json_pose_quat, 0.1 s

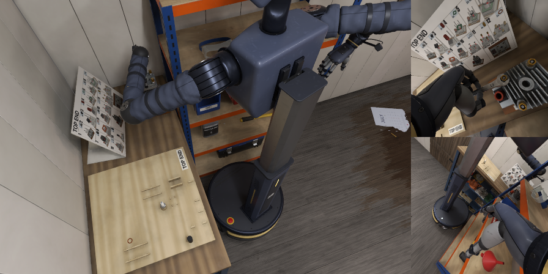R 15 -467 242, 0 0 -100, 13 99 0, 96, tips 15 -12 123, 21 106 124, 4 106 125, -13 107 122, -28 104 102. L 528 314 188, -10 -28 -96, -24 -93 29, 2, tips 17 -34 107, 18 -56 109, 6 -45 63, -10 -43 56, -22 -42 51. Base. Camera -416 558 1135, 47 -30 -83, -58 -81 -4
{"right": {"position": [0.015, -0.467, 0.242], "rotation": [0.000, -0.066, -0.998, -0.002], "gripper": 0.096, "thumb": [0.015, -0.012, 0.123], "index": [0.021, 0.106, 0.124], "middle": [0.004, 0.106, 0.125], "ring": [-0.013, 0.107, 0.122], "little": [-0.028, 0.104, 0.102]}, "left": {"position": [0.528, 0.314, 0.188], "rotation": [0.145, 0.981, -0.127, -0.032], "gripper": 0.002, "thumb": [0.017, -0.034, 0.107], "index": [0.018, -0.056, 0.109], "middle": [0.006, -0.045, 0.063], "ring": [-0.010, -0.043, 0.056], "little": [-0.022, -0.042, 0.051]}, "base": [0.000, 0.000, 0.000]}

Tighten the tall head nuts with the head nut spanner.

{"right": {"position": [0.017, -0.467, 0.242], "rotation": [0.001, -0.066, -0.998, -0.002]}, "left": {"position": [0.530, 0.316, 0.187], "rotation": [0.145, 0.980, -0.131, -0.032], "gripper": 0.000, "thumb": [0.019, -0.041, 0.102], "index": [0.019, -0.051, 0.106], "ring": [-0.010, -0.043, 0.055], "little": [-0.021, -0.042, 0.052]}}
